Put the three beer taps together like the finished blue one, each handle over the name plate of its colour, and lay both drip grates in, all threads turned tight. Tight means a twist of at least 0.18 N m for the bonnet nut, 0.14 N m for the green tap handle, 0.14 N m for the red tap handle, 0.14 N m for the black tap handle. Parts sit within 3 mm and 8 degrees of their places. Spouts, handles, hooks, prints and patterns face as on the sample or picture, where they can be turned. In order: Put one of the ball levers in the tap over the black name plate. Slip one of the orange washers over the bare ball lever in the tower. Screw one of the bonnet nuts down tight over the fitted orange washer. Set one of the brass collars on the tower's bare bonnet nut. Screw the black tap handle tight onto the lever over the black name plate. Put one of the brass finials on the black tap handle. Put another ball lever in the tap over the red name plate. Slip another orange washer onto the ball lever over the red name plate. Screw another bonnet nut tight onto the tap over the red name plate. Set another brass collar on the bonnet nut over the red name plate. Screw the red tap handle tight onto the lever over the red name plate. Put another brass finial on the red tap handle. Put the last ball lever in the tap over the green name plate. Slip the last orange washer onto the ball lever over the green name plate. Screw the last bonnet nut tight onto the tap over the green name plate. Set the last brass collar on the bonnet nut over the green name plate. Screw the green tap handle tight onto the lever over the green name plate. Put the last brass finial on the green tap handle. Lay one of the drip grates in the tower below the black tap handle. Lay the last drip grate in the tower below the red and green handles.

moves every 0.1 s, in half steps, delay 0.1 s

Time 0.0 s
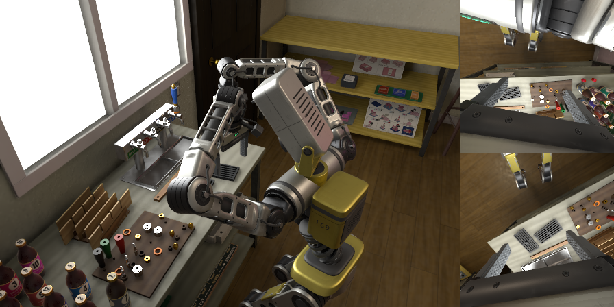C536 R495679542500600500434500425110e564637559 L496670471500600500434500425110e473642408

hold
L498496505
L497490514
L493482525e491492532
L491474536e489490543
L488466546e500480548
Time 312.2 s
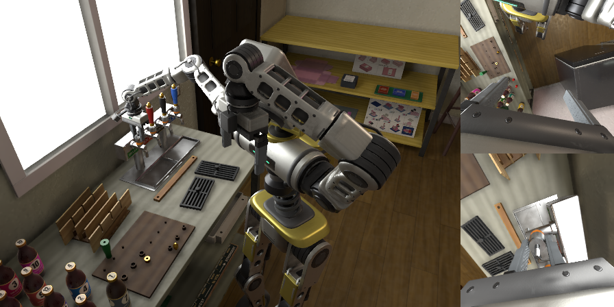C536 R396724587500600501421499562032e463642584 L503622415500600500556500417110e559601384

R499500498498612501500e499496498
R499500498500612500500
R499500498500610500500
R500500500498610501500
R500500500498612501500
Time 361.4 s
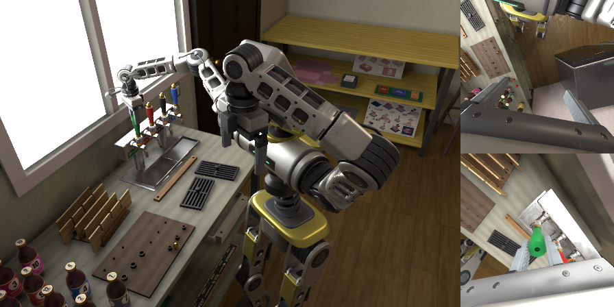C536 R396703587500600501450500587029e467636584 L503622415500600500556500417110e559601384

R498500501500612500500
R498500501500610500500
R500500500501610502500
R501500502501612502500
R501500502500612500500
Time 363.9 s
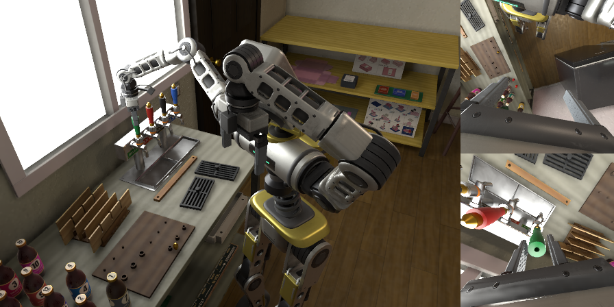C536 R396703587500600500539500408039e462621572 L503622415500600500556500417110e559601384

R500500500502388499500
R500500500502388499500
R500500500500390500500
R500500500500390500500
R500500500502390499500
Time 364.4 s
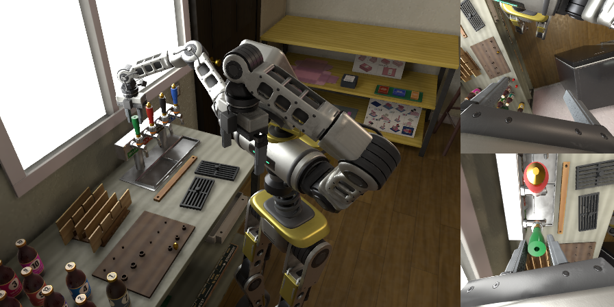C536 R396703587500600500599500487039e465627578 L503622415500600500556500417110e559601384

R500500500502388499500
R500500500499388498500
R500500500499390498500
R500500500500390500500
R500500500500390500500
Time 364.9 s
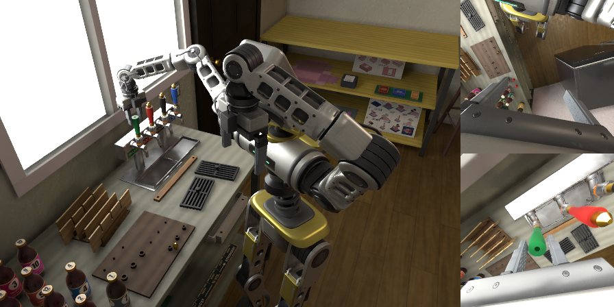C536 R396703587500600501561499579039e466632581 L503622415500600500556500417110e559601384

R500500500502388499500
R500500500500388500500
R500500500500390500500
R500500500500390500500
R500500500500388500500
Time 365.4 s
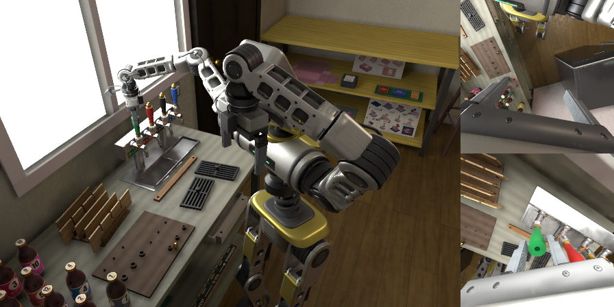C536 R396703587500600501462499592039e468635584 L503622415500600500556500417110e559601384

R500500500502388499500
R500500500502390499500
R500502500500390500500e503518507
R500502500499390498500
R500500500501388497500
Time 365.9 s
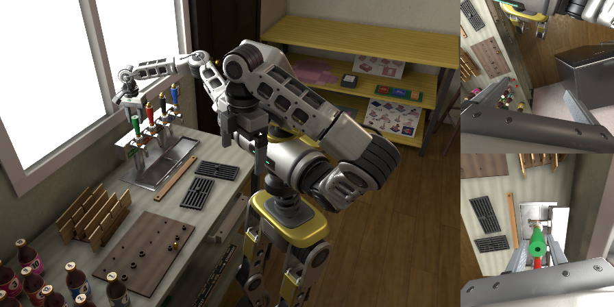C536 R396703587499600500401499513039e468639585 L503622415500600500556500417110e559601384

R500498500500388500500
R500500500500390500500
R500500500500390500500
R500500500500388500500
R500500500502396499500
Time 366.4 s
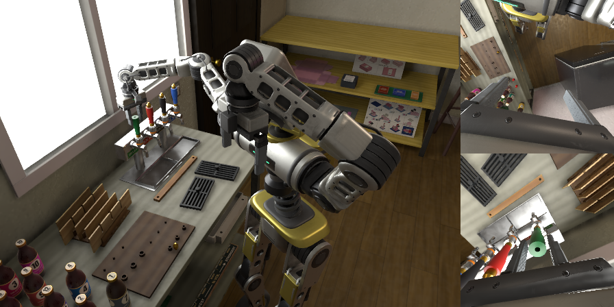C536 R396703587499600500448500415039e469642586 L503622415500600500556500417110e559601384

R500500500502436499500
R500500500500476500500
hold
R500500500500502500461
R500500500
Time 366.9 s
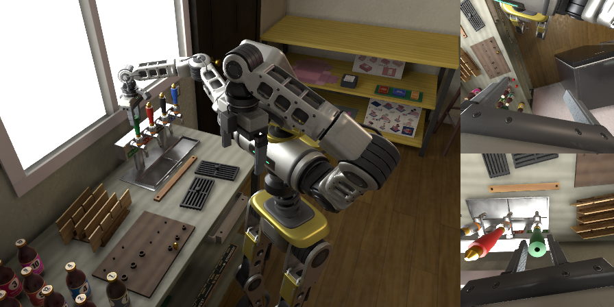C536 R396703587500600500475500403039e469642586 L503622415500600500556500417110e559601384

hold
hold
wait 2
R500500500500546500500
R500500500500592500500
R500500500500610500500
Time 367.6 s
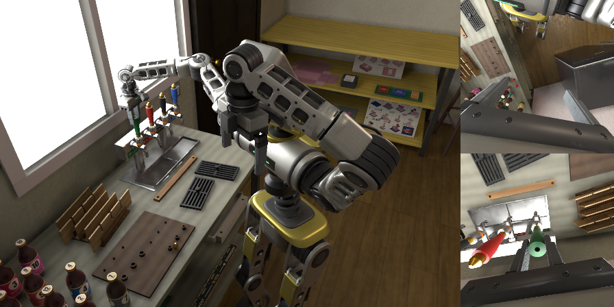C536 R396703587500600500452500412029e468642586 L503622415500600500556500417110e559601384

R500500500500610500500e500500500
R500500500498610501500
R500500500498612501500
R500500500500612500500
R500500500500612500500
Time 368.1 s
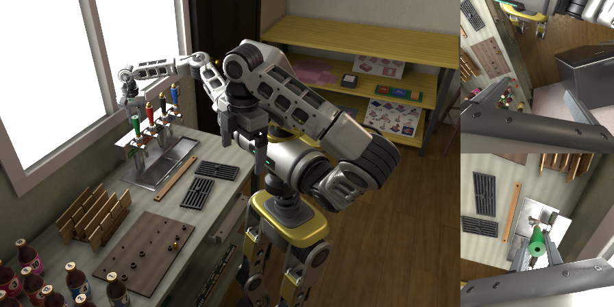C536 R396703587500600500400500497029e468640586 L503622415500600500556500417110e559601384

R500500500500612500500
R500500500500610500500
R500500500501610502500
R500500500501612502500
R500500500500612500500
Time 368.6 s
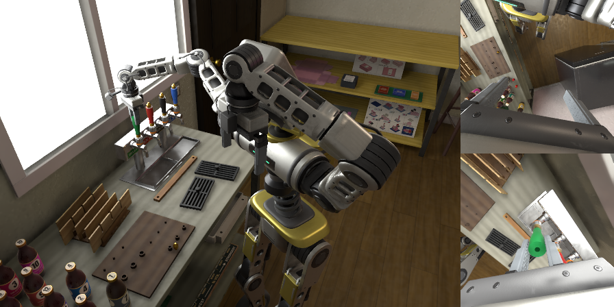C536 R396703587500600501447499585029e468637584 L503622415500600500556500417110e559601384

R500502500500612500500
R500502500501610502500
R500502500501610502500
R500502500500612500500e498492494
R500502500500612500500
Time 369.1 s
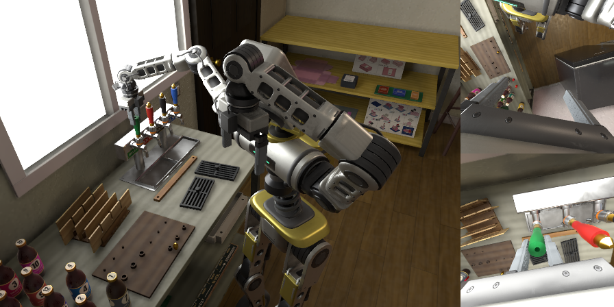C536 R396703587500600501547499588029e467633582 L503622415500600500556500417110e559601384

R500502500500612500500
R500502500500610500500
R500502500500610500500
R501502502500612500500
R500502500500612500500
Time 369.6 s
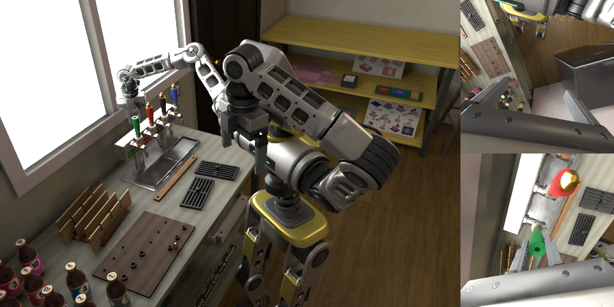C536 R396703587500600501600500503029e465629580 L503622415500600500556500417110e559601384

R500502500500612500500
R500502500500610500500
R500502500500610500500
R500502500500612500500
R500502500500606500500e491486484
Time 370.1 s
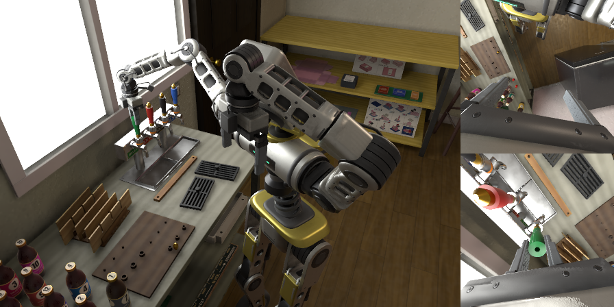C536 R396703587500600500553500415029e463624575 L503622415500600500556500417110e559601384

R500502500500572500500
R501502502500536500510
R501502502500514500500
R500502500
hold
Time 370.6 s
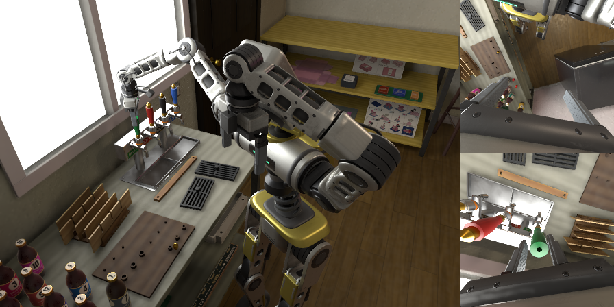C536 R396704587500600500509500400039e462621572 L503622415500600500556500417110e559601384

hold
hold
R500498500500454500500
R500498500500406500500
R500500500499390498500
R500502500499390498500
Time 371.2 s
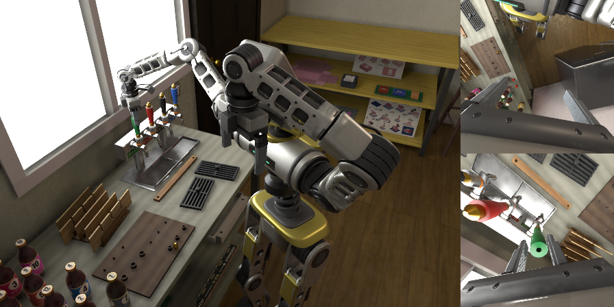C536 R396703587500600500551500414039e463623574 L503622415500600500556500417110e559601384

R500500500500390500500
R500500500500388500500
R500500500502388499500
R498500501502390499500
R500500500500390500500
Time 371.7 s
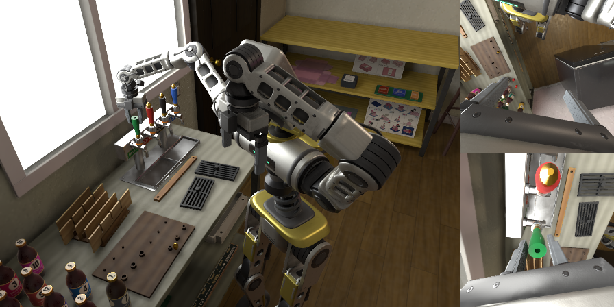C536 R396703587501600501599499511039e465629580 L503622415500600500556500417110e559601384

R500500500500390500500
R501500502500388500500
R501500502500388500500
R500502500500390500500
R500502500502390499500
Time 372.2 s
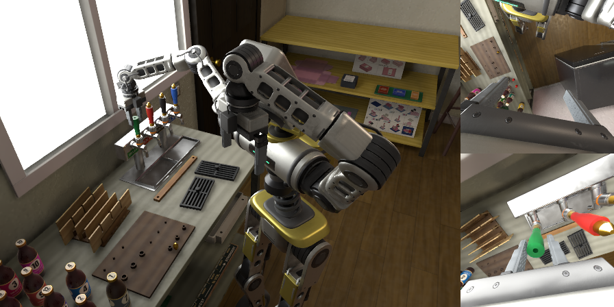C536 R396703588500600501549499587039e467633582 L503622415500600500556500417110e559601384

R500500500502390499500
R499500498500388500500
R500500500499388498500
R500500500499390498500
R500500500500390500500
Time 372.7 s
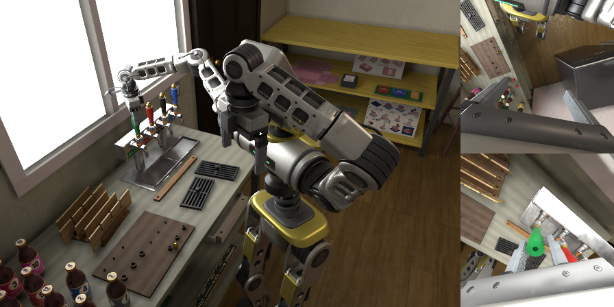C536 R396704587500600501449499586039e468636584 L503622415500600500556500417110e559601384

R500500500500388500500
R500500500500388500500
R500500500500390500500
R500500500502390499500e502516506
R500500500502388499500
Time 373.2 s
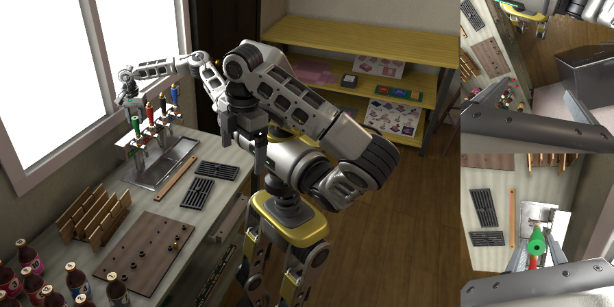C536 R396703587499600500400499500039e468639585 L503622415500600500556500417110e559601384

R500500500500388500500
R500500500500390500500
R500500500500390500500
R500500500501396497500
R500500500502434499500
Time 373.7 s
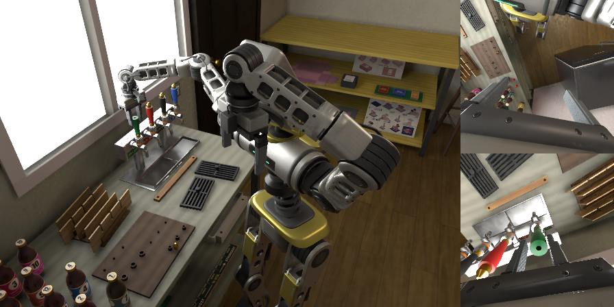C536 R396703587500600500450500413039e469642586 L503622415500600500556500417110e559601384

hold
hold
R500500500500500500461
hold
hold
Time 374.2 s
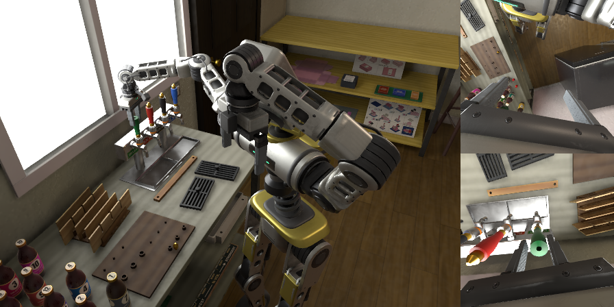C536 R396703587500600500468500405029e469642586 L503622415500600500556500417110e559601384

hold
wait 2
R500500500500546500500
R500500500498594501500
R500500500498610501500
R500500500500610500500
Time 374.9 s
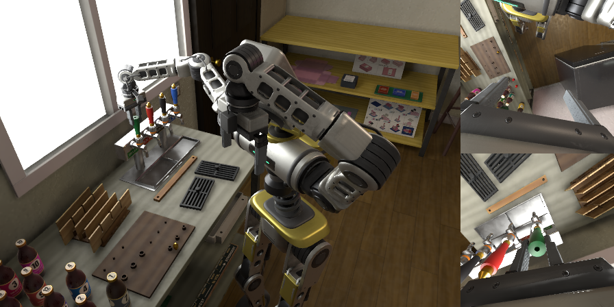C536 R396704587500600500430500429029e468642586 L503622415500600500556500417110e559601384

R500500500500612500500e500498500
R500500500501612502500
R500500500501612502500
R500500500500610500500
R498500501500610500500
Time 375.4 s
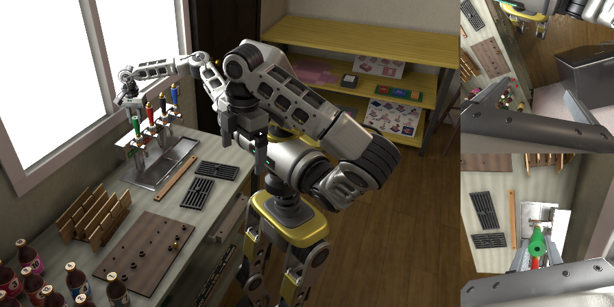C536 R396704587500600500406500535029e468639585 L503622415500600500556500417110e559601384

R498500501501612502500
R501500502501612502500
R501500502501612502500
R501500502500612500500
R500500500500610500500
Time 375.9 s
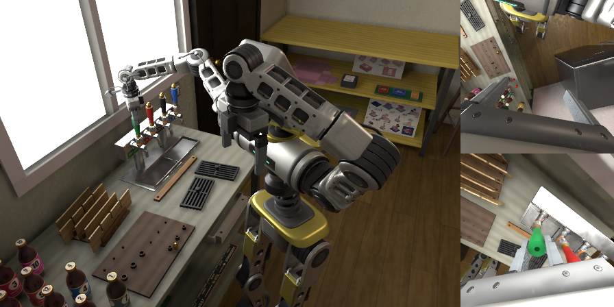C536 R396704587500600500473500596029e468636584 L503622415500600500556500417110e559601384

R500500500502610499500
R500500500502612499500e496494495
R501500502500612500500
R501502502500612500500
R501502502500612500500
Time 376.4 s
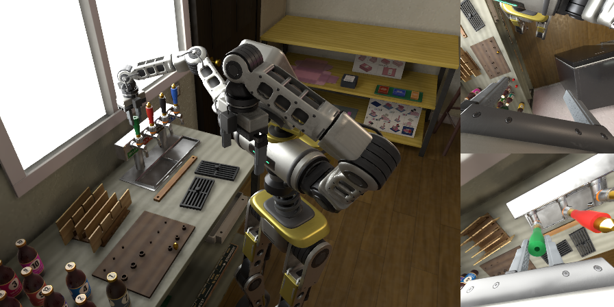C536 R396704587500600500570500571029e467634583 L503622415500600500556500417110e559601384

R500502500500610500500
R500502500500610500500
R500502500500612500500
R500502500500612500500
R500502500500612500500
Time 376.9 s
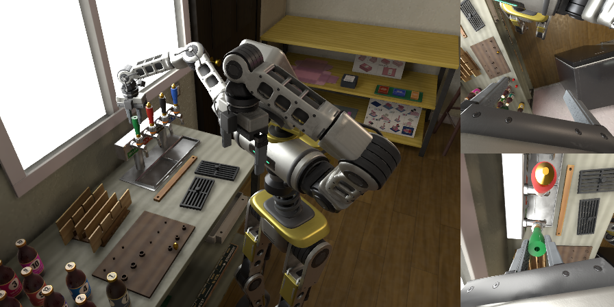C536 R396704587500600500594500466029e465628579 L503622415500600500556500417110e559601384

R502502499500612500500
R500500500500496500500
hold
hold
hold
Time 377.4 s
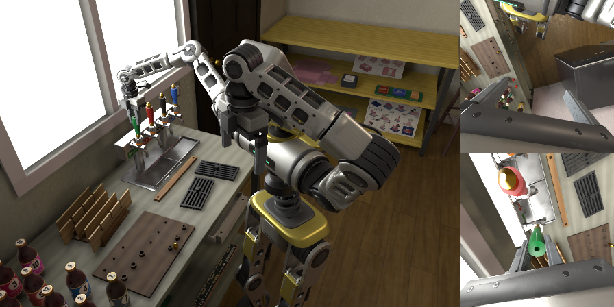C536 R396704587500600501585500448028e464626577 L503622415500600500556500417110e559601384

hold
R500500500500542500500
R500500500500588500500
R500500500500608500500
R501500502500604500500
R502500499501570502500
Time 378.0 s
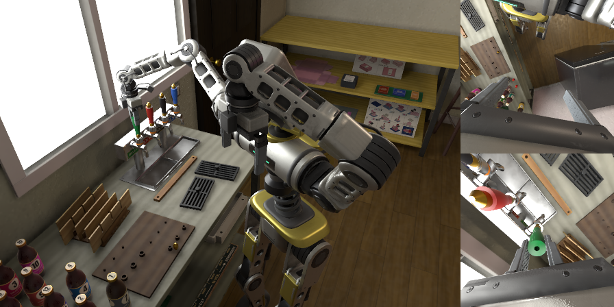C536 R396704587500600500540500408030e462623573 L503622415500600500556500417110e559601384

R502500499501532502514
hold
hold
hold
R500496500
